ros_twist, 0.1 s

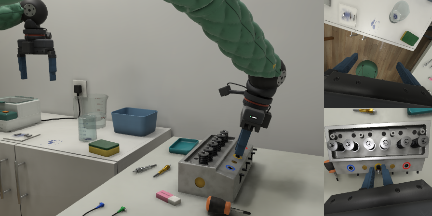R 847 -751 907, 2 26 -97, 99 11 5, 21. L 875 -78 1068, 0 0 -100, 0 -100 0, 110. Camera 33 -846 1182, 91 35 -20, 36 -93 0

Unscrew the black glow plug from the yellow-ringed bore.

right_twist: {linear: {x: 0.003, y: 0.002, z: -0.006}, angular: {x: 0.03, y: 0.50, z: -1.83}}
right_gripper: {position: 0.021}
left_twist: {linear: {x: 0.000, y: 0.000, z: 0.000}, angular: {x: 0.00, y: 0.00, z: 0.00}}
left_gripper: {position: 0.110}
